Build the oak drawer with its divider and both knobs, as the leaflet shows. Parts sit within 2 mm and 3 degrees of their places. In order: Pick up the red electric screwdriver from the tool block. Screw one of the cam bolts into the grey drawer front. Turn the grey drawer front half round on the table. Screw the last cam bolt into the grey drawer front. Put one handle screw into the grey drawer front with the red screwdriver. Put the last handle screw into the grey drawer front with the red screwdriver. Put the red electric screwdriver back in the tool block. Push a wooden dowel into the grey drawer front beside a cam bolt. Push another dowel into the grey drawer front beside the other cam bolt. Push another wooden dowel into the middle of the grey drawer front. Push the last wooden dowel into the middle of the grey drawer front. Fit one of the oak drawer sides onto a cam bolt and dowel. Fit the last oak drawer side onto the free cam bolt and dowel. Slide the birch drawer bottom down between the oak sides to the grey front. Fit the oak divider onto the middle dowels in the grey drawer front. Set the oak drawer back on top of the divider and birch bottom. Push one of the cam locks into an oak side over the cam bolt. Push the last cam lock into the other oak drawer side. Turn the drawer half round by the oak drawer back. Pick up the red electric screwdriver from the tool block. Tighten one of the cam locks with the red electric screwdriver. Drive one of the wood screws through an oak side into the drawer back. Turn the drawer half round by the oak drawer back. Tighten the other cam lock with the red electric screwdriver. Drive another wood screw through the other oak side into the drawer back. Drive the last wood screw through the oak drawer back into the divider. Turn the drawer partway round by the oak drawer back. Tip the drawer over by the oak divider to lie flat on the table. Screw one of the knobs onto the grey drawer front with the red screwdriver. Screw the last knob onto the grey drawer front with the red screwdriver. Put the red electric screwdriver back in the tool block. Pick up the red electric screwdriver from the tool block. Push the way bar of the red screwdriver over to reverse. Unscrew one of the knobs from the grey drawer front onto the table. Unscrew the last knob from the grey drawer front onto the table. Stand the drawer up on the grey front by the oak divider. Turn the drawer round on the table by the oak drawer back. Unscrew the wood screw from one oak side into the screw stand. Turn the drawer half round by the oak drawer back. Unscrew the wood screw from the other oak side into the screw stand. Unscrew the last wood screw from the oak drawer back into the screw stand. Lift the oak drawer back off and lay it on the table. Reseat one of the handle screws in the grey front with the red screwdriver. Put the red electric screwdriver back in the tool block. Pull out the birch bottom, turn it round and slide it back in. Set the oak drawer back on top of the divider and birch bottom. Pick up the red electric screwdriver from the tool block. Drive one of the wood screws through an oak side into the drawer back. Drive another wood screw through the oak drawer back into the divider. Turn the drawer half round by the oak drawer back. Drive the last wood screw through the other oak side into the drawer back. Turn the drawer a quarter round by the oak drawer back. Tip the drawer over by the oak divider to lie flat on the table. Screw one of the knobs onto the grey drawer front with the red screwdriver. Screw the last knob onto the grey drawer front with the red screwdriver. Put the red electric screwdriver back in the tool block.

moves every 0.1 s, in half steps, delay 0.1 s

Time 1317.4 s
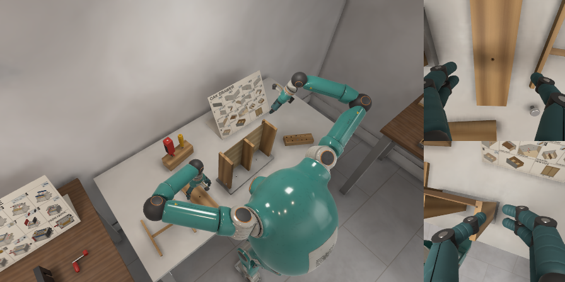C554 R576767498464593508555514583024t500479646i512520646m488520646e665728468 L475828411499600500424499436112t500565646i512436647m488436647e441742349

hold
hold
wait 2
L502516500t500498500i500501500m500501500
L502534500t500494501i500504501m500503501
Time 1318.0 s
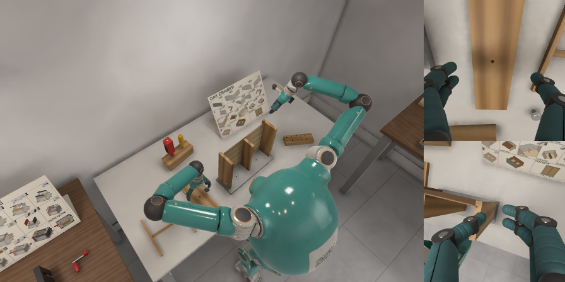C554 R576768498465593508555514583024t500479646i512520646m488520646e665728468 L475830411500600500424499435112t500565646i512436647m488436647e441744350

L500552500t500499500i500501500m500501500
L500560500502502499500t500494501i500504501m500503501
L500556498t500488501i500509501m500508501
L500544498t500483501i500513501m500512501
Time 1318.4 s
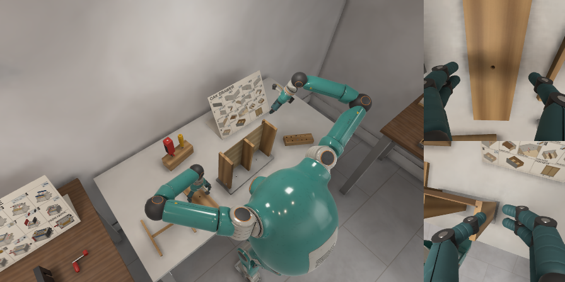C554 R576768498465593508555514582024t500479646i512520646m488520646e665728468 L475840411500600500423500436106t500562646i512439647m488438648e440750352

L500532500t500506499i500496499m500497499
L500520500t500512498m500493498
L502512500t500512498i500491499m500492498
Lt500505499i500496499m500497499
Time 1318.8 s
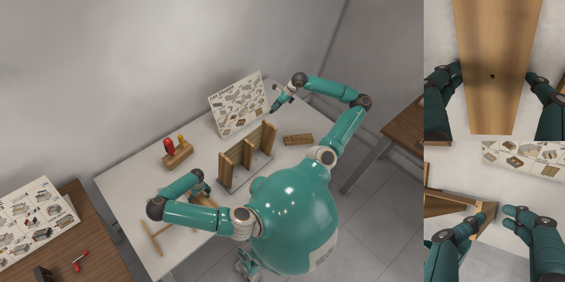C554 R576768498465593508555514583024t500479646i512520646m488520646e665728468 L475847411500600500423500436102t500560646i512440647m488441648e440754354

L500500500t500501500i500499500
Lt500499500
Lt500491500i500504500m500504500
Lt500487500i500512500m500512500
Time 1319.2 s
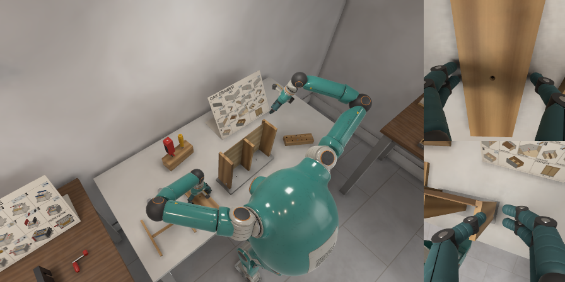C554 R576768498465593508555514583024t500479646i512520646m488520646e665728468 L475848411500600501423501436109t500564645i512437647m488438647e440755354

Li500512500m500512500
Lt500493500i500512500m500512500
Lt500499502i500504501m500505501
Lt500482501i500515501m500516501
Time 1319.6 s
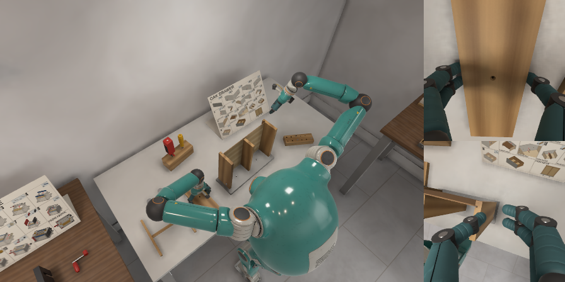C554 R576768498465593508555514582024t500479646i512520646m488520646e665728468 L475848411500600501423501436091t500555645i512447646m488447646e440755354

Lt500464497i500527499m500527499
Lt500458494i500530498m500531498
Lt500457492i500534495m500535495
Lt500456491i500535495m500536495
hold
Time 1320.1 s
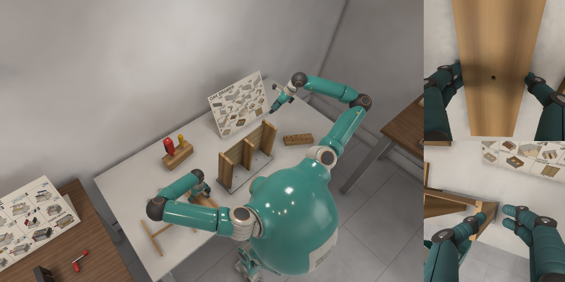C554 R576768498465593508555514583024t500479646i512520646m488520646e665728468 L475848411500600501423501436088t500553646i512448647m488448647e440754354

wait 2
L500488500e501486502
L500474500
L500460502
L500454500
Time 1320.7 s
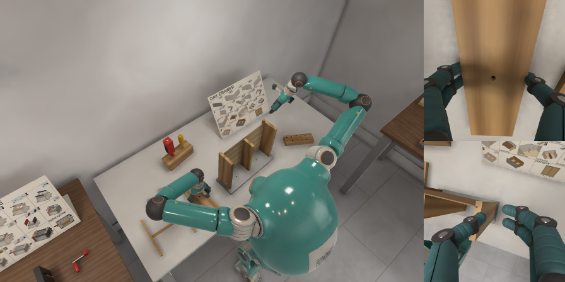C554 R576768498465593508555514582024t500479646i512520646m488520646e665728468 L475846411500600501423501436088t500553646i512448647m488448647e440752354

L500458500
L500468500
L500482500
L500492502
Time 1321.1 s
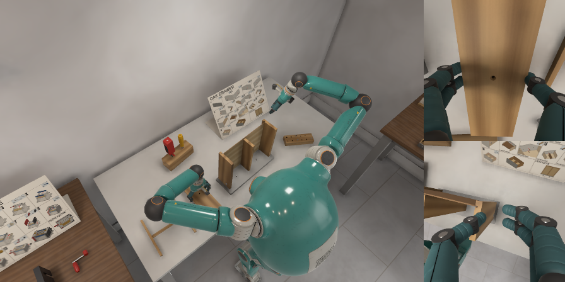C554 R576768498465593508555514583024t500479646i512520646m488520646e665728468 L475837411500600501423501436088t500553646i512448647m488448647e440748351

hold
hold
L500486500
L500470500
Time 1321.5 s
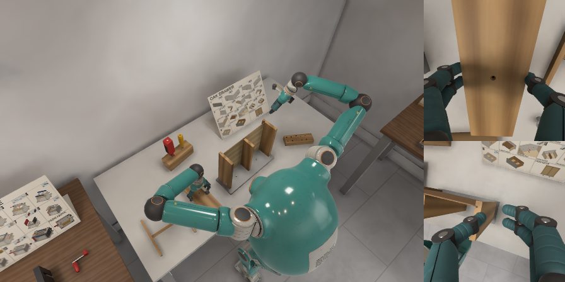C554 R576768498465593508555514582024t500479646i512520646m488520646e665728468 L475837411500600501423501436088t500553646i512448647m488448647e440748351

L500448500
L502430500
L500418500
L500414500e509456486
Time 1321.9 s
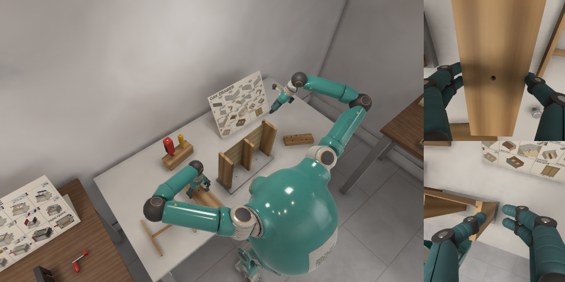C554 R576768498465593508555514583024t500479646i512520646m488520646e665728468 L475829411500600501423501436088t500553646i512448647m488448647e441743349

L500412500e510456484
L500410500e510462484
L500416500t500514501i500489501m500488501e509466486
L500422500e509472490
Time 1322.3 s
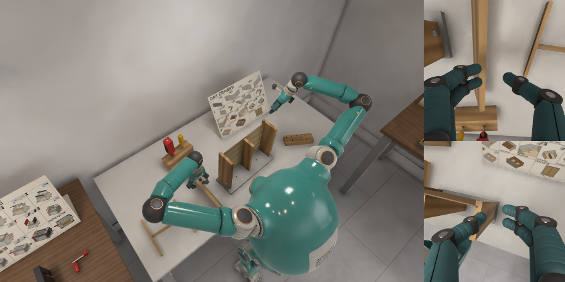C554 R576767498464593508555514583024t500479646i512520646m488520646e665728468 L475807411500600501423501436021t500516640i512477643m488479643e443734344

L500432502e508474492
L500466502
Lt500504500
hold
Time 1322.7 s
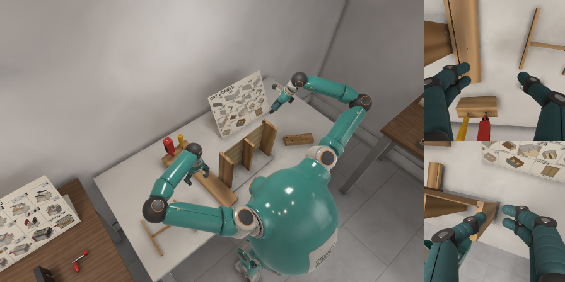C554 R576768498464593508555514583024t500479646i512520646m488520646e665729468 L475794411500600501423501436073t500545646i512455647m488455647e444729342

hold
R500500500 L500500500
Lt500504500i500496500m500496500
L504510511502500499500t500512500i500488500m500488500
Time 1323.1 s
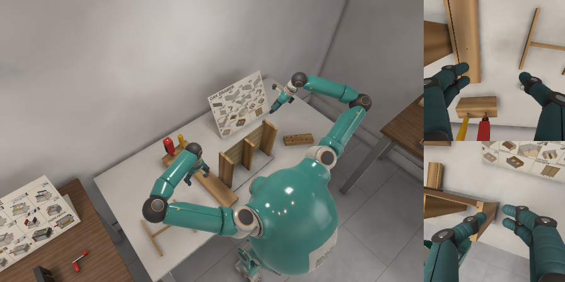C554 R576768498465593508555514583024t500479646i512520646m488520646e665729468 L475794411500600501423501436076t500547646i512454647m488454647e444729343

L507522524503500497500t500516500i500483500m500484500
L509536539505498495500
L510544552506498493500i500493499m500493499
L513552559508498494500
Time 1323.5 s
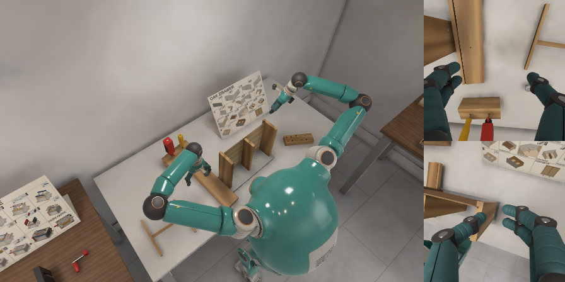C554 R576768498465593508555514582024t500479646i512520646m488520646e665729468 L476797415502600502423503436101t500560646i512441647m488441647e444731347

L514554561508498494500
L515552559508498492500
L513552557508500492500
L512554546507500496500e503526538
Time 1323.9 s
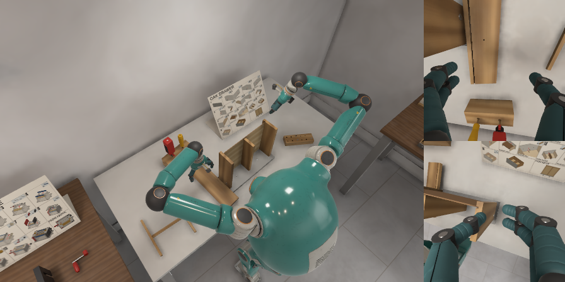C554 R576768498465593508555514582024t500479646i512520646m488520646e665729468 L479810429508599507425511435109t500563646i512437647m488437647e443738358

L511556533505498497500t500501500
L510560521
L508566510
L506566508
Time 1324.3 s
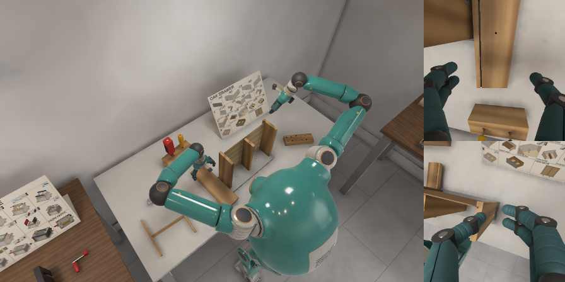C554 R576768498465593508555514582024t500479646i512520646m488520646e665729468 L482822437511599510426515435110t500564646i512437646m488437647e444744365

L506564508
L505552505e503524515
L505538503e504516511
L503518503e501508504
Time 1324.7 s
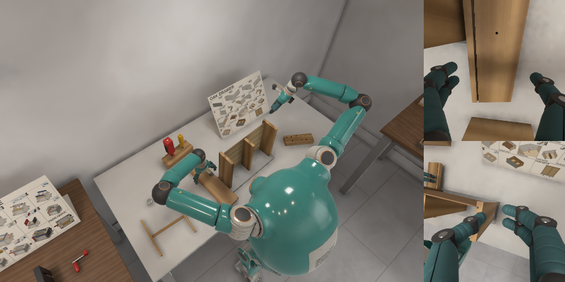C554 R576768498465593508555514583024t500479646i512520646m488520646e665729468 L483836438511599511426515435110t500564646i512437646m488437647e445752370

L502506500e500502502
hold
hold
hold
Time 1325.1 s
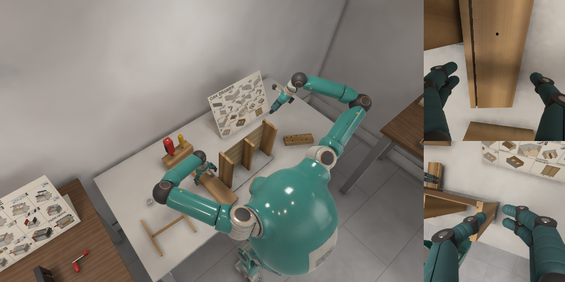C554 R576768498465593508555514582024t500479646i512520646m488520646e665729468 L484838438511599511426515435110t500564646i512437646m488437647e445753370

L500500500
L500506502t500497500i500502500m500502500
L499516506500502498500t500492501i500506501m500506501
L499524506501502496500t500497500i500503500m500502500
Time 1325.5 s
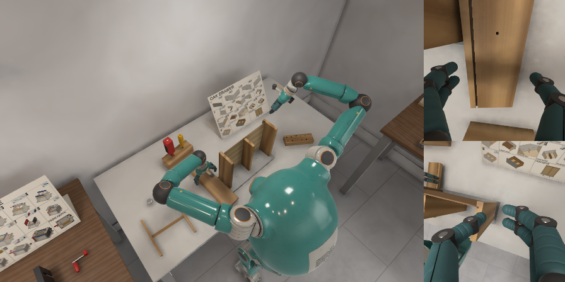C554 R576768498464593508555514582024t500479646i512520646m488520646e665729468 L484839439511599511426516435108t500563646i512438646m488438647e445753371

L501526504t500501500i500499500m500499500
L501522504t500503499m500498500
L501518502i500498500
L502514500
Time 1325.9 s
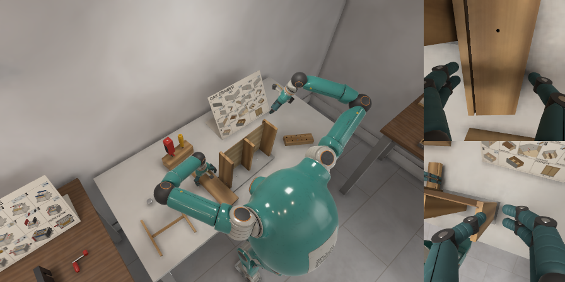C554 R576768498465593508555514582024t500479646i512520646m488520646e665729468 L484844440513599511425517436105t500562646i512439647m488439647e445756372

hold
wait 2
Lt500491500i500507500m500507500
Lt500487500i500512500m500511500
Li500512500m500511500
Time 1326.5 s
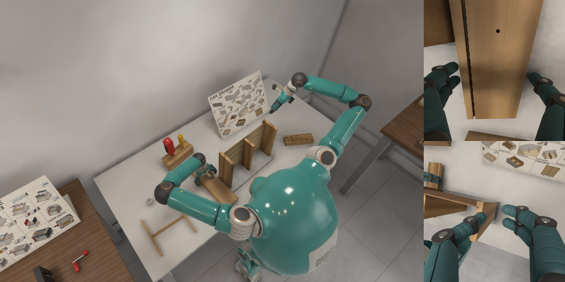C554 R576768498465593508555514583024t500479646i512520646m488520646e665729468 L484845440513599511425517436104t500561645i512440647m488440647e445758372

Lt500496500i500499500m500510500
Lt500498502i500504501m500504501
Lt500488502i500512501m500510501
Lt500479500i500518500m500516500
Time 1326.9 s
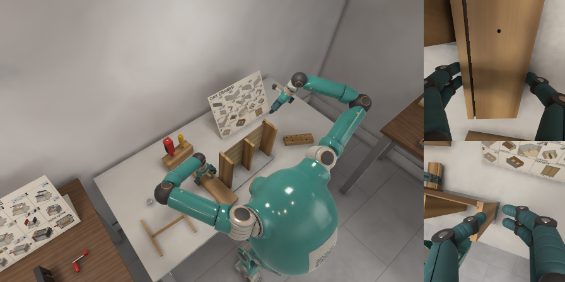C554 R576768498465593508555514583024t500479646i512520646m488520646e665729468 L484845440513599511425517436092t500555646i512445647m488446647e445758372

Lt500479499m500516500
Lt500476498i500519499m500519499
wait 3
L495500497
L488500491
L483500484
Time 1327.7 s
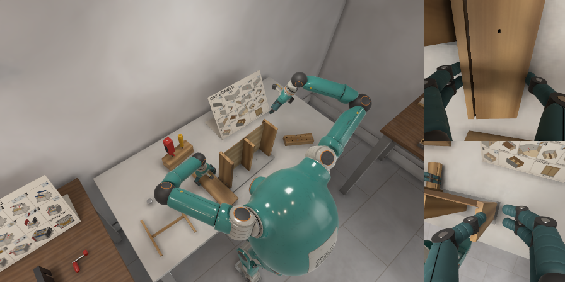C554 R576768498465593508555514582024t500479646i512520646m488520646e665729468 L484845440513599511425517436089t500554646i512447647m488448647e445758372

L480500481
L479502483497500503500
L479504483492500508500
L481504483489500514500
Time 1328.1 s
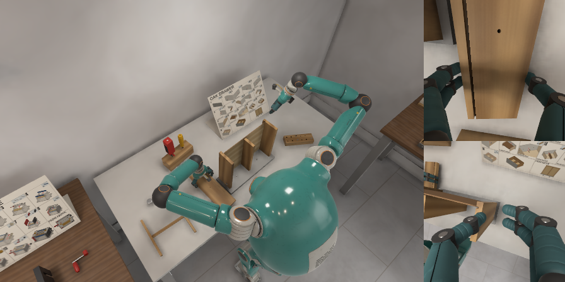C554 R576768498465593508555514583024t500479646i512520646m488520646e665729468 L479846436512599511425516435089t500554646i512447647m488448647e444757368

L481506485486500515500
L481506485486500515500e510488521
L479506483486500515500
L478504480491502510500
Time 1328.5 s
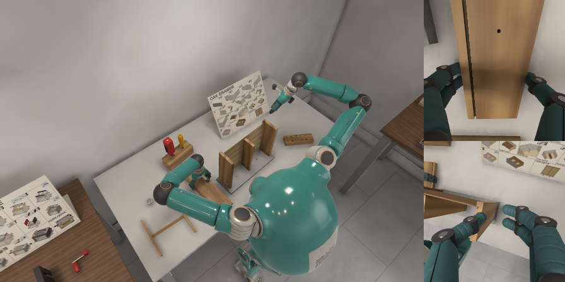C554 R576768498465593508555514582024t500479646i512520646m488520646e665729468 L475847433501600501425501434089t500554646i512447647m488448647e445755371

L474502478
L471504473498500501500
L476504478
L487504487
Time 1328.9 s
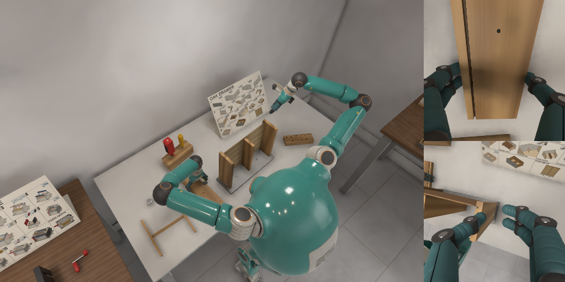C554 R576768498465593508555514583024t500479646i512520646m488520646e665729468 L470847428497600498425496434089t500553646i512447646m488447646e444754369

hold
hold
hold
L500500500500500500500
hold
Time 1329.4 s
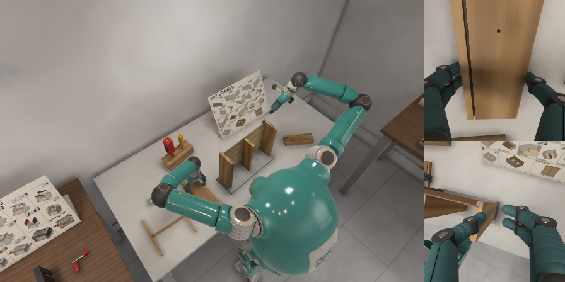C554 R576768498465593508555514582024t500479646i512520646m488520646e665729468 L468847427497600498425496434089t500553646i512447646m488447646e444754367

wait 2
Lt500481499i500517500m500517500
Lt500492500i500507500m500507500
Lt500501500i500499500m500499500
Lt500501500i500498500m500498500
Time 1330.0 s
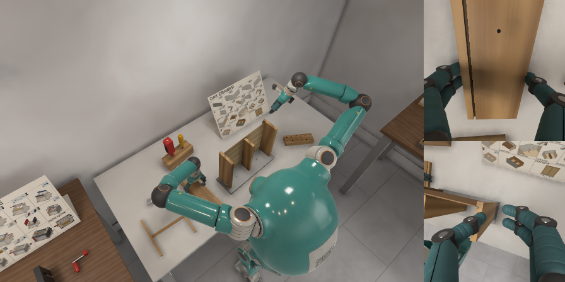C554 R576768498465593508555514583024t500479646i512520646m488520646e665729468 L468847427497600498425496434090t500554646i512447646m488447646e444754367

Lt500502500i500497500m500497500
Lt500503500i500496500m500496500
Lt500509500i500491500m500491500
Lt500508500i500493500m500493500
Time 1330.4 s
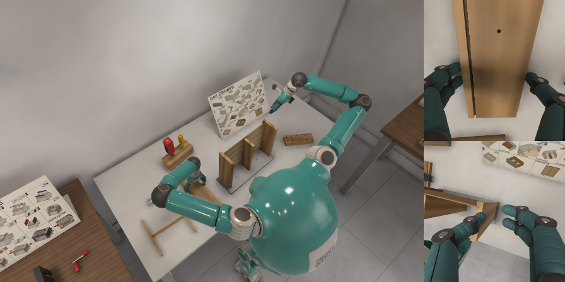C554 R576768498465593508555514582024t500479646i512520646m488520646e665729468 L468847427497600498425496434096t500557645i512444646m488444646e444754367

Lt500505500i500496500m500496500
Lt500501500
hold
hold
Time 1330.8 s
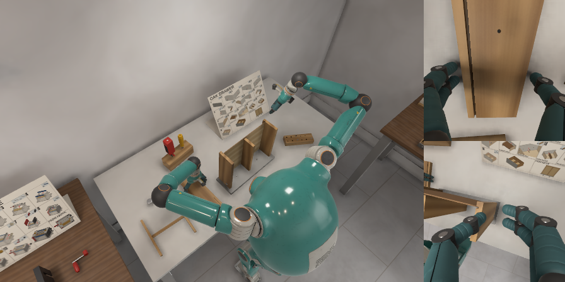C554 R576768498465593508555514582024t500479646i512520646m488520646e665729468 L468847427497600498425496434109t500564646i512437647m488438647e444754367

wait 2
L501498494
L505496489
L513496480
L523498472500500498500
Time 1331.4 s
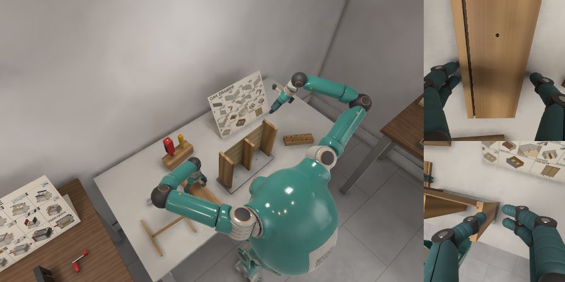C554 R576768498465593508555514583024t500479646i512520646m488520646e665729468 L469847425497600498425496434109t500564646i512437647m488438647e443754367

L526502469503500497500
L523506471503500495500
L515508481
L506508493
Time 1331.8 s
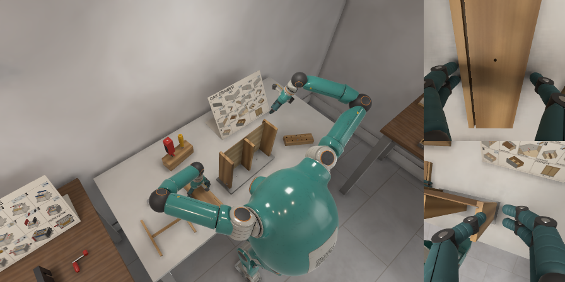C554 R576768498465593508555514583024t500479646i512520646m488520646e665729468 L474847419499600499425499434109t500564646i512437647m488438647e442754362

L502506499
L500504500
hold
hold
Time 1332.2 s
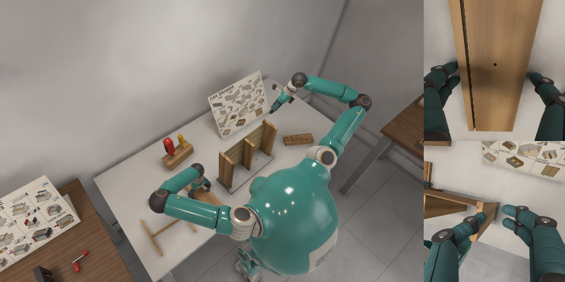C554 R576768498464593508555514582024t500479646i512520646m488520646e665729468 L474848419500600500425500434109t500564646i512437647m488438646e442754362

hold
L502502500
L501502502m500499500
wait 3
Lt500491500i500509500m500509500
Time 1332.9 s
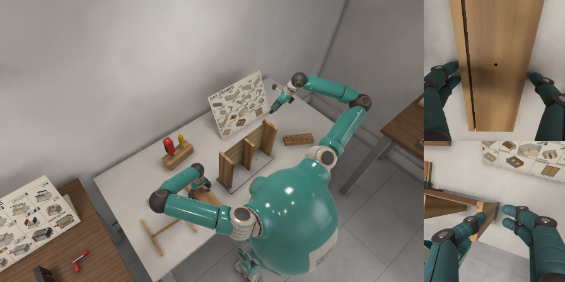C554 R576768498465593508555514583024t500479646i512520646m488520646e665729468 L475848419500600500425500434109t500564646i512437647m488438646e442754362

Lt500488500i500512500m500512500
Lt500489500i500512500m500513500
Lt500493500i500511501m500506501
Lt500506500i500502500m500502500
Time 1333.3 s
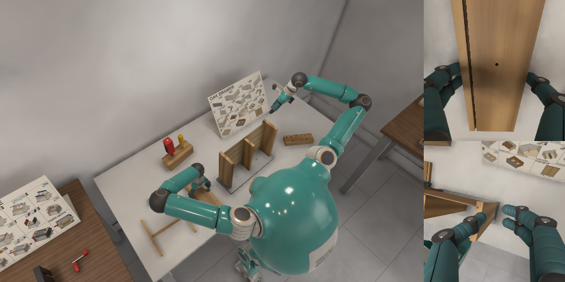C554 R576768498465593508555514582024t500479646i512520646m488520646e665729468 L475848419500600500425500434092t500555646i512446646m488446646e442754362

Lt500493501i500511501m500511501
Lt500478500i500520500m500521500
Lt500467498i500528499m500528499
hold
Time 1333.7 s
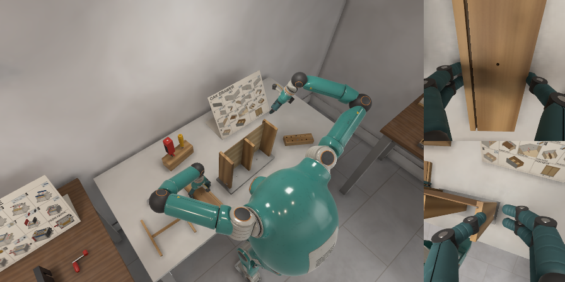C554 R576768498465593508555514582024t500479646i512520646m488520646e665729468 L475848419500600500425500434089t500555646i512448647m488448646e442754362

Lt500466496i500530497m500530497
hold
Lt500466496
hold
L499498498
L499488498
L498476500
L500466502
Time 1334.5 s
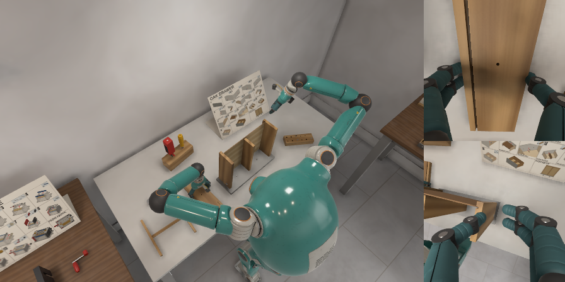C554 R576768498465593508555514582024t500479646i512520646m488520646e665729468 L475848419500600499425499434088t500554646i512449647m488449646e442754362

L502462500
L500462500
L500464502e501476494
L500472500e502478499
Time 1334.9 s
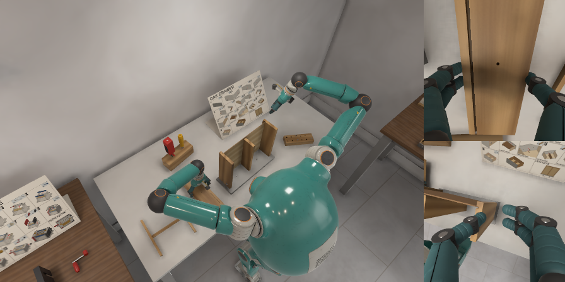C554 R576768498464593508555514583024t500479646i512520646m488520646e665729468 L475841419499600499425499434088t500554646i512449647m488449646e442750360

L500480500
hold
hold
L500498500
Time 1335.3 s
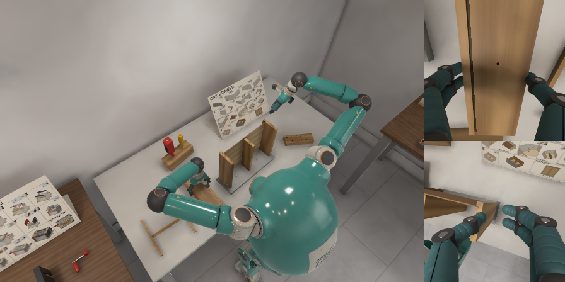C554 R576768498465593508555514583024t500479646i512520646m488520646e665729468 L475836419499600499425499434088t500554646i512449647m488449646e442747359

hold
Rt500491500i500509500m500509500 L502492500
Rt500483500i500517500m500517500 L502484500
Rt500476500i500524500m500524500 L500470500
Rt500474500i500527500m500527500 L500452500
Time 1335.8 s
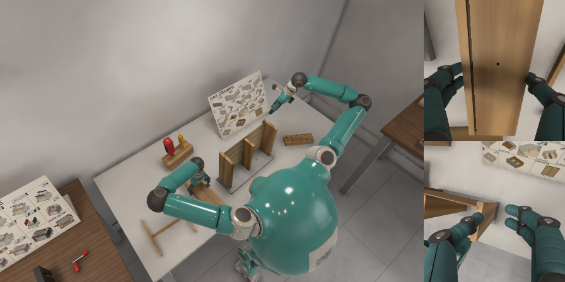C554 R576768498465593508555514583038t500471646i512527647m488527647e665729468 L475834419499600499425499434088t500554646i512449647m488449646e442746359

Rt500473500i500528500m500528500 L500438500
Rt500479500i500521500m500521500 L500434500
Rt500488499 L500434500
Rt500495499 L500430500498498500500
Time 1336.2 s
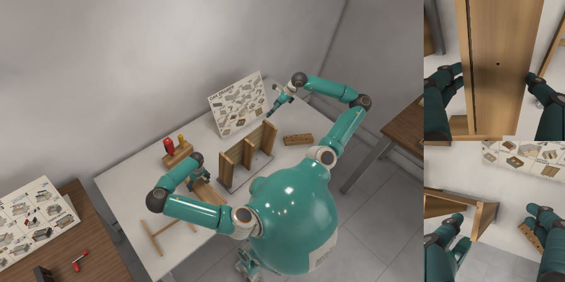C554 R576768498464593508555514583095t500443646i512556647m488556647e665729468 L475824419499600499425499434088t500555646i512449647m488449646e442740356

R493498496498500501500t500497499i500503499m500503499 L500430502e507464489
R480494489491498504500t500498500 L500432502500500500500e509464490
R457488480479496510500m500502500 L497436505503506505500
R430482467467496517500i500501500 L489440512510516511500
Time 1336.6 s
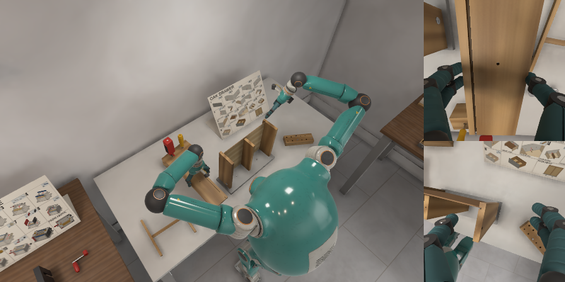C554 R574767497463593505554517582113t500434645i512564647m488564646e664728469 L475808419499600499425499434088t500555646i512449647m488449646e444733353

R411482459458496521500 L481452518516526518500
R404478455456494522500 L475454527525536526500
R402478454456494522500 L475460529528542529500
R402478452455494524500e440490529 L472460530530544532500
